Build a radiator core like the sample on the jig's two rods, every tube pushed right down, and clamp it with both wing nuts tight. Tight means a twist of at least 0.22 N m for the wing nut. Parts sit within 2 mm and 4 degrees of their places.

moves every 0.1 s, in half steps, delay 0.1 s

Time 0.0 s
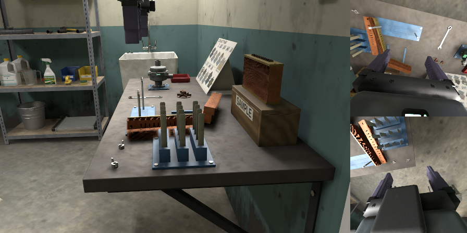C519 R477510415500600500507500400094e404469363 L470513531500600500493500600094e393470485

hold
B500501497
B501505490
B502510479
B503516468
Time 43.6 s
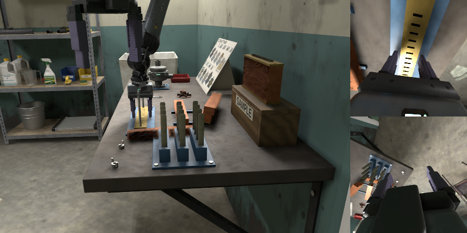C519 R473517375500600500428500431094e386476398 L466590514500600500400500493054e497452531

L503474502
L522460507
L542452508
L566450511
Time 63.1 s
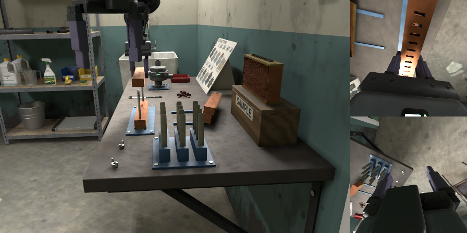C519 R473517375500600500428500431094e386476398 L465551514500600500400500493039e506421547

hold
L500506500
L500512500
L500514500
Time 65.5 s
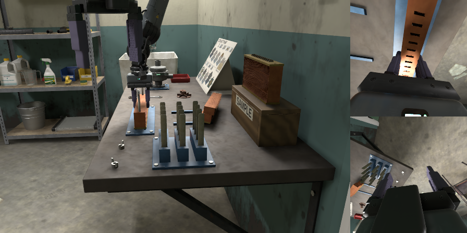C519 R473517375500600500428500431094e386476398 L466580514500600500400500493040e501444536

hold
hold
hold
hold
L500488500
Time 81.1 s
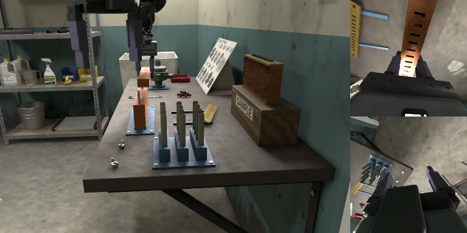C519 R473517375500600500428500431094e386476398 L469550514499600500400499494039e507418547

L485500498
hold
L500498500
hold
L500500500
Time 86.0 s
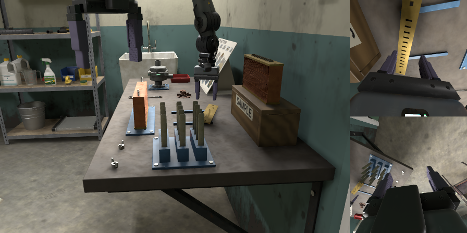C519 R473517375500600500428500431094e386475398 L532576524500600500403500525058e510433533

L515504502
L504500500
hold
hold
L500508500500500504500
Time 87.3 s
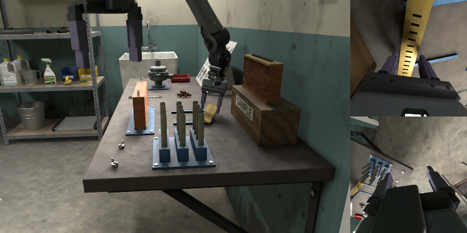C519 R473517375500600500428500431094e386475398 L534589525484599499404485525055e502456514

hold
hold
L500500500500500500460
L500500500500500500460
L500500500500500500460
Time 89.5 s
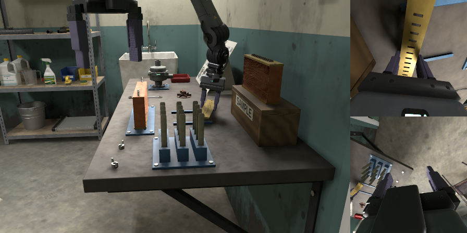C519 R473517375500600500428500431094e386475398 L532584525486599500404486524043e506449520

L435440487499490497500
L419438486501490498500
L414436483499490497500
L413438485500488496500
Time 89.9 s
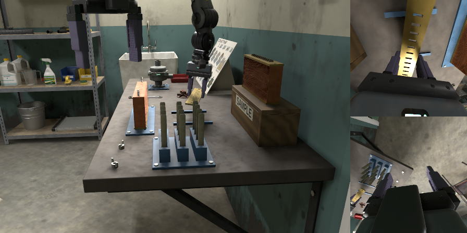C519 R473517375500600500428500431094e386475398 L517570522489599500402489518043e510430535

L410440485500488496500
L407446482500488496500
L404454484500488496500
L402464483500486496500
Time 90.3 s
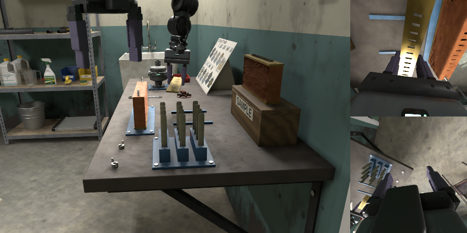C519 R473517375500600500428500431094e386475398 L497557519494600500401494508043e509417544

L397472482500486496500
L401482485499486494500
L410490485500486493500
L425496488502488494500
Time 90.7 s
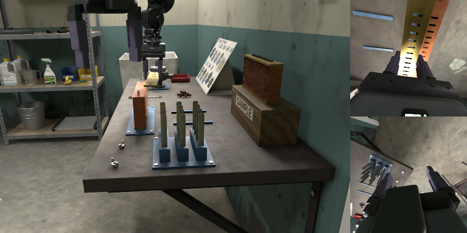C519 R473517375500600500428500431094e386475398 L475552516498600500400498497043e507417547

L449500491
L472500496
hold
hold
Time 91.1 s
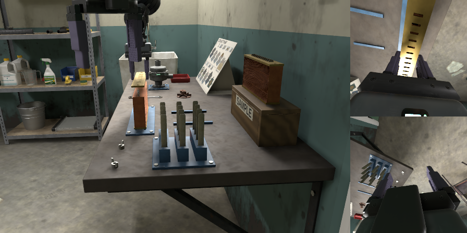C519 R473517375500600500428500431094e386475398 L465552514500600501400500493043e506422546

hold
L501506498
L500512500
L500514500
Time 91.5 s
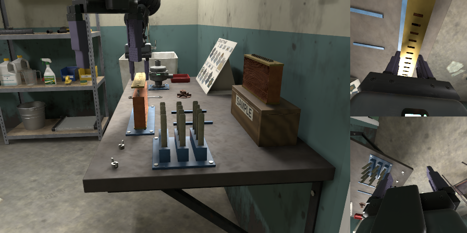C519 R473517375500600500428500431094e386475398 L466553514500600500400500493043e506423546

L500514500
L500512500
L500510500
hold
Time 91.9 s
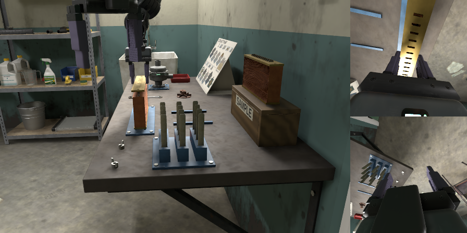C519 R473517375500600500428500431094e386475398 L466556514500600500400500493043e505426545

hold
hold
L496506502494500494500
L495514504490500489500e493520496
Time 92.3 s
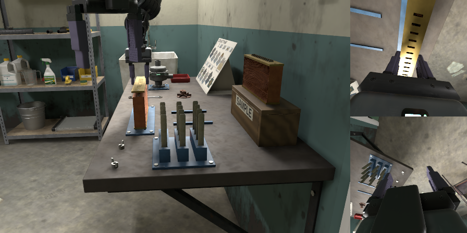C519 R473517375500600500428500431094e386475398 L466557514501600500400501493043e505426545

L495514504495500492500
L496512502
L496510502507500504500
L497510501506500509511
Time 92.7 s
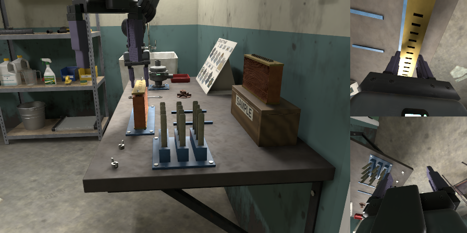C519 R473517374500600500428500431094e386475398 L466559514506600497400506492043e504429544

L499506502503500507500
hold
hold
hold
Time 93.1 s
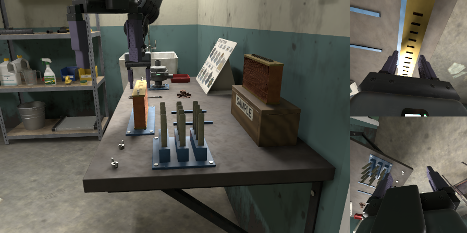C519 R473517375500600500428500431094e386475398 L465560514501600500400501493054e505430543

hold
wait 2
L500488500
L499474497500498500497
L506464487500490500500
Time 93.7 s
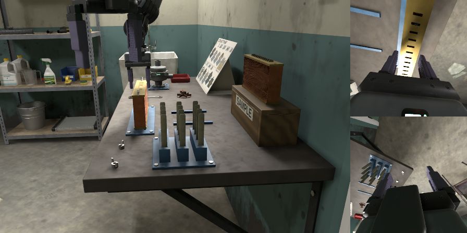C519 R473517375500600500428500431094e386475398 L465559514502600500400502493054e505429543

L512462474500482500500
L517468461500472500500
L519474451500464500493
L520478449500462500500
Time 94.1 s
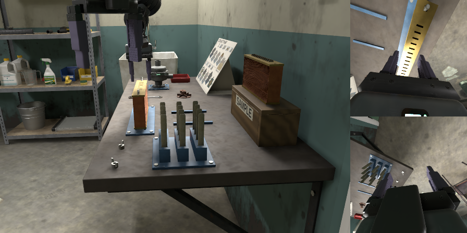C519 R473517375500600500428500431094e386475398 L468552509502600500402502479051e506424545

L520480449499462502496
L520484449499464502500
L520486449500464500497
L520490449500462500500
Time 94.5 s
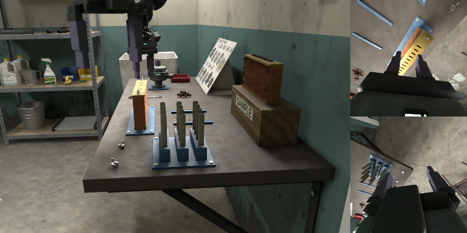C519 R473517375500600500428500431094e386475398 L472547499501600500411501455040e508423542

L520494449500462500496
L520498449500462500500
L520500449500462500497
L520500449500462500500
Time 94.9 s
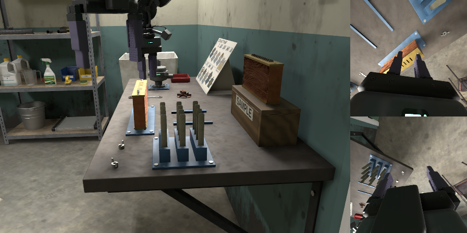C519 R473517375500600500428500431094e386475398 L476545487501600500428501431033e510427538

L520500449500462500496
L520500449499462502500
L520502449499462502496
L520500449502462501500
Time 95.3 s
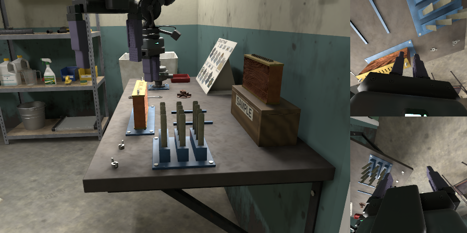C519 R473517375500600500428500431094e386475398 L481545476501600500451500413026e511433532

L520500449502462501497e509522460
L520500449500462500500e509520460
L519500451500464500497
L517500454500466500500
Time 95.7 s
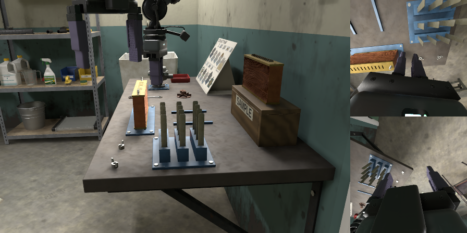C519 R473517375500600500428500431094e386476398 L486546463500600500482500402019e513438523

L516500460500470500500
L513500473500480500500
L509500482500488500500
L503500492500494500500
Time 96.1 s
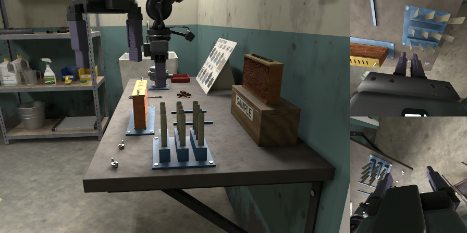C519 R473517375500600500428500431094e386476398 L490546454500600500504500400016e513441517

hold
hold
hold
L500508500
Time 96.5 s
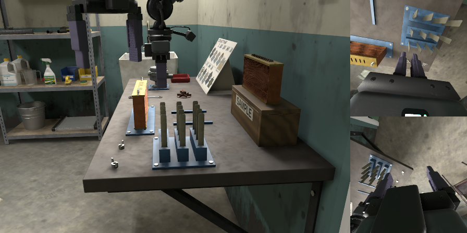C519 R473517375500600500428500431094e386476398 L490546453500600500507500400016e513442517

L502518501
L499532502
L499542502
L500546500
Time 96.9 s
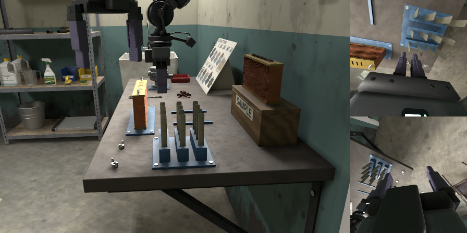C519 R473517375500600500428500431094e386476398 L490551453500600500507500400016e512444516

L501542498
L500532500
L500520500
L500510500
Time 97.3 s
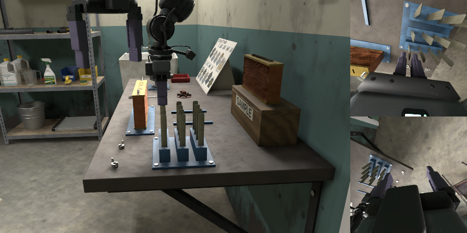C519 R473517375500600500428500431094e386476398 L490559453500600500507500400016e510447514

hold
hold
L500500500500500500496
hold
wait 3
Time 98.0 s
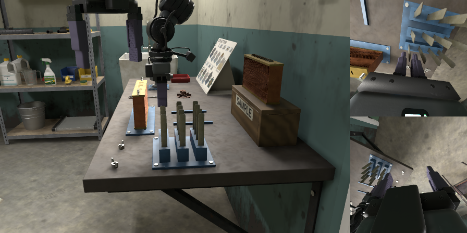C519 R473517375500600500428500431094e386476398 L490560453500600500507500400016e509448514

L500500500500500500497
hold
L500500500500500500497
hold
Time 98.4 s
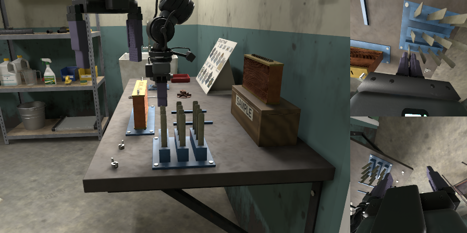C519 R473517375500600500428500431094e386476398 L490560453500600500507500400009e509448514

L500500500500500500497
hold
hold
L500500500500500500506
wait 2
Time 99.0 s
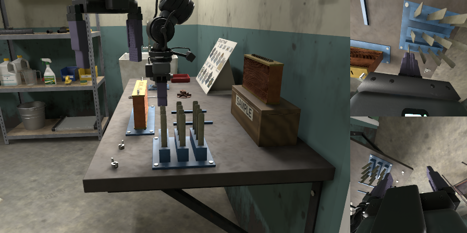C519 R473517375500600500428500431094e386476398 L490560453500600500507500400002e509448514

hold
hold
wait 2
L500488500
L500474500
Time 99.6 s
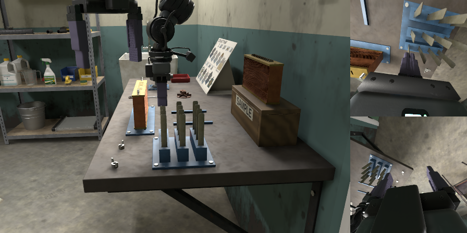C519 R473517375500600500428500431094e386476398 L490560453500600500507500400002e509448514

L502452501
L501432503
L495424523
L484426547
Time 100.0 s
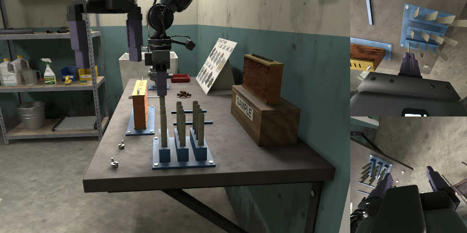C519 R473517375500600500428500431094e386476398 L490550454500600499507499400002e512444517

L477430566
L475436577
L474446583
L471454586
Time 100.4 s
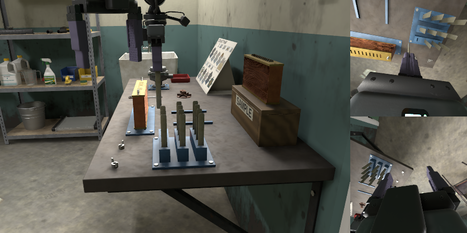C519 R473517375500600500428500431094e386476398 L486534467500600500507500400002e513432529

L470466592
L470478597
L467488597
L468496596
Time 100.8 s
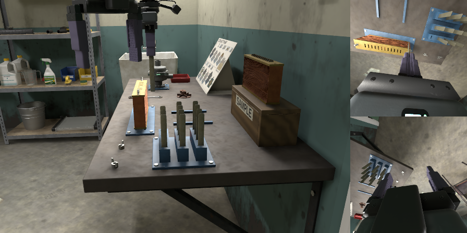C519 R473517375500600500428500431094e386476398 L479526487500600500507500400002e510415544

L470498597
L470498597
L470500597
L471500595
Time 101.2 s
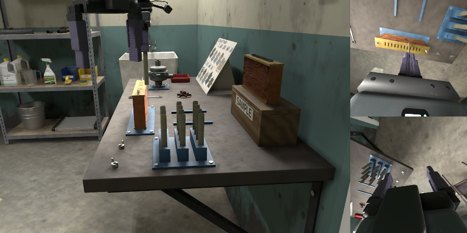C519 R473517375500600500428500431094e386476398 L473525506500600500507500400002e506398552

L473500587
L477500573
L485500550
L491500530
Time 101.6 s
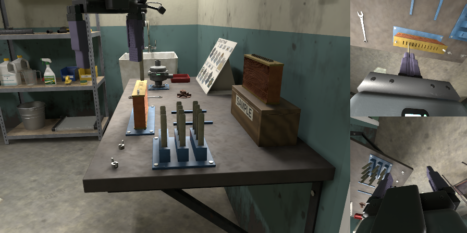C519 R473517375500600500428500431094e386476398 L466525528500600500507500400002e504392553

L496500514
hold
hold
hold
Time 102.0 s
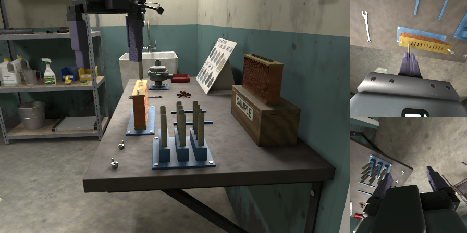C519 R473517375500600500428500431094e386476398 L464525533500600500507500400002e504392553

hold
hold
L499502497
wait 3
L500508500
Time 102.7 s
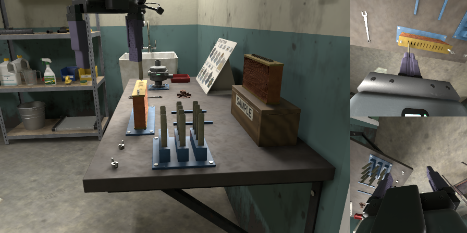C519 R473517375500600500428500431094e386476398 L464525532500600500507500400002e504392553

L500516500
L500520500
L502524501
L500538500
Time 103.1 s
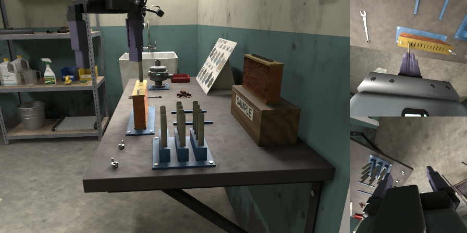C519 R473517375500600500428500431094e386476398 L464528532500600500507500400002e504395553

L500552500
L500562500
L500566500
L500566500
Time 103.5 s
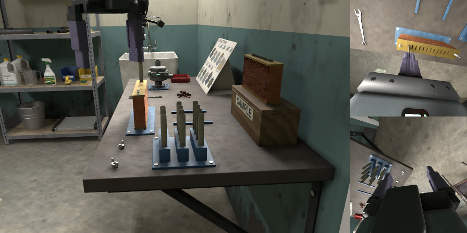C519 R473517375500600500428500431094e386476398 L464539532500600500507500400002e504406553

L500564500
L500556500e497552486
L500544500
L501530498
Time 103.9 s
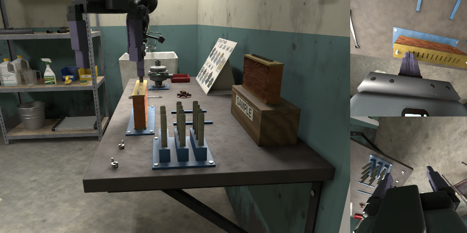C519 R473517375500600500428500431094e386476398 L464554532500600500507500400002e503419551

L500520500500500500510
L500510500501500498505
hold
L500500500
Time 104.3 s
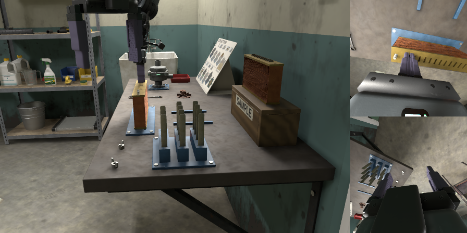C519 R473517375500600500428500431094e386476398 L464559532500600500507500400002e502424549

hold
L500500500500500500497
L500500500499500502503
hold
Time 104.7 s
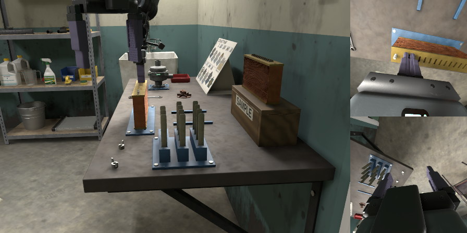C519 R473517375500600500428500431094e386476398 L464559532500600500507500400005e502424549

hold
hold
hold
hold
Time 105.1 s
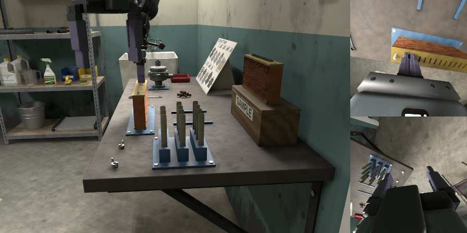C519 R473517375500600500428500431094e386476398 L464559532500600500507500400006e502423550

hold
L500488500500500500506
L502476497500500500509
L513468475
L525468445
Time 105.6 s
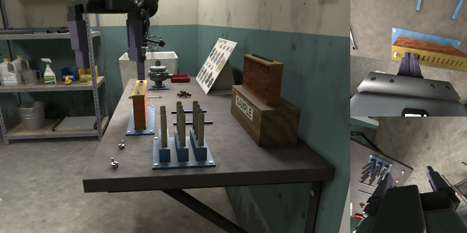C519 R473517375500600500428500431094e386476398 L465555531500600500507500400006e503421550

L537472424
L542476411
L546480406
L546486406
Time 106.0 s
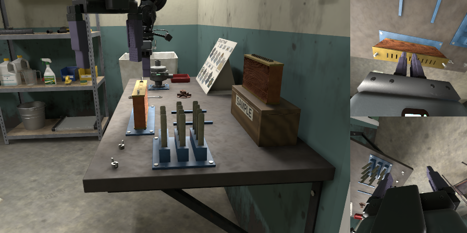C519 R473517375500600500428500431094e386476398 L472549516500600500507500400015e506417549

L546492406
L545496403
L548498402
L547500404e520542446
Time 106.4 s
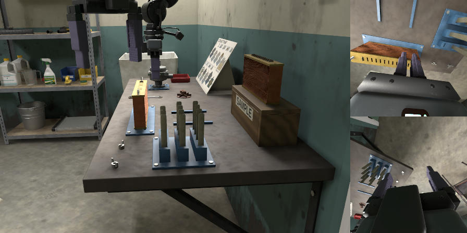C519 R473517375500600500428500431094e386476398 L484547492500600500507500400015e509422543

L547500404
L547500404
L546502406
L543504409
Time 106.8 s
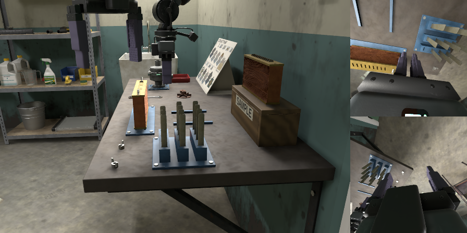C519 R473517375500600500428500431094e386476398 L494547471500600500507500400015e513431531

L537514424
L527526442
L515540465
L507550485
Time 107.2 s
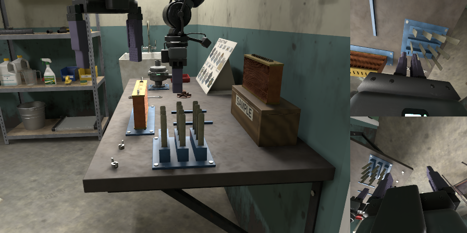C519 R473517375500600500428500431094e386476398 L502551455499600500507500400015e514439518

L501544498
L500530500
L501514498
hold
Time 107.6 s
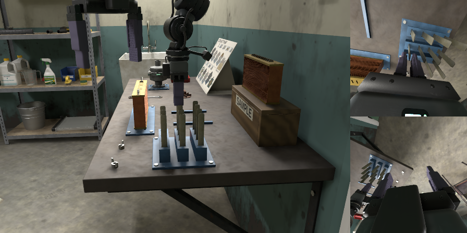C519 R473517375500600500428500431094e386476398 L502560454499600500507500400015e512444513

L502500501
L502500501501500498496
hold
hold
hold
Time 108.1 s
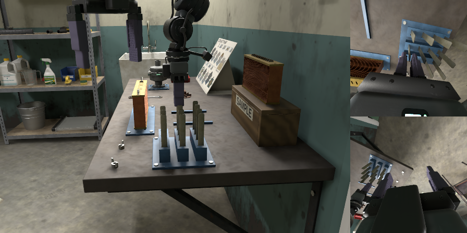C519 R473517375500600500428500431094e386476398 L502560454500600500507500400015e512444513

hold
L498500499500500500497
hold
L500500500500500500497
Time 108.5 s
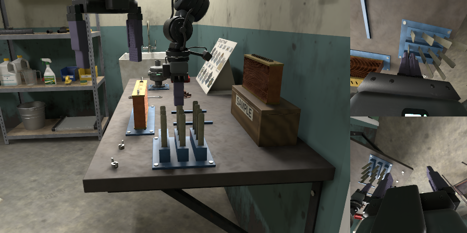C519 R473517375500600500428500431094e386476398 L502560454500600500507500400005e512445513

hold
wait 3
L500500500500500500506
L500498500
L500488500
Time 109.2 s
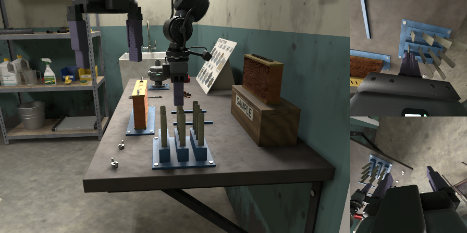C519 R473517375500600500428500431094e386476398 L502560454500600500507500400002e512445513

L500474500
L502454501
L498434503
L486432526
